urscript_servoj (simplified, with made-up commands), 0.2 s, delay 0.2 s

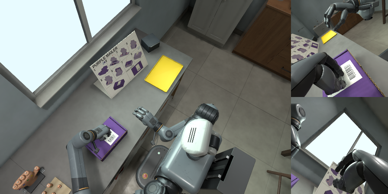R joints -12 40 -58 133 -87 -68 90, 396 -89 178, 86 -9 -51, 50 -4 86, 17, tips 17 30 123, 25 64 125, 6 64 124, -14 64 121. L joints 49 61 -57 91 -69 68 115, 487 110 96, -8 1 -100, 7 100 0, 13, tips 17 -33 123, 25 -60 125, 6 -67 127, -14 -60 121. Torso joints 614. Camera 189 248 1232, 19 -40 -90, -83 -55 6
right: servoj([-0.2160, 0.6904, -1.0175, 2.3180, -1.5218, -1.1873, 1.5698])
right: rq_move(209)
right: set_thumb([0.017, 0.030, 0.123])
right: set_index([0.025, 0.064, 0.125])
right: set_middle([0.006, 0.064, 0.124])
right: set_ring([-0.014, 0.064, 0.121])
left: servoj([0.8560, 1.0601, -0.9878, 1.5812, -1.2070, 1.1802, 2.0098])
left: rq_move(219)
left: set_thumb([0.017, -0.033, 0.123])
left: set_index([0.025, -0.060, 0.125])
left: set_middle([0.006, -0.067, 0.127])
left: set_ring([-0.014, -0.060, 0.121])
set_torso([0.614])

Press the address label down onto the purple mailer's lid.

right: servoj([-0.2148, 0.6875, -1.0186, 2.3157, -1.5221, -1.1876, 1.5677])
right: rq_move(208)
right: set_index([0.025, 0.063, 0.125])
right: set_middle([0.006, 0.063, 0.125])
left: servoj([0.8441, 1.0565, -0.9931, 1.5768, -1.2036, 1.1826, 1.9953])
left: rq_move(228)
left: set_thumb([0.017, -0.033, 0.124])
left: set_index([0.025, -0.060, 0.124])
left: set_middle([0.006, -0.060, 0.125])
